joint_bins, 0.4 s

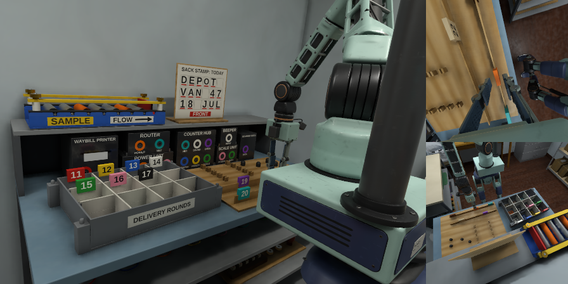R joints 64 38 34 121 -40 32 -90, 364 -239 871, 0 0 -100, -100 2 0, 33. Torso joints 392. Base. Camera -196 522 1171, 75 -62 -23, -62 -78 9

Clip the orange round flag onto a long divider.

128 128 127 128 127 128 128 61 128 128 128 128
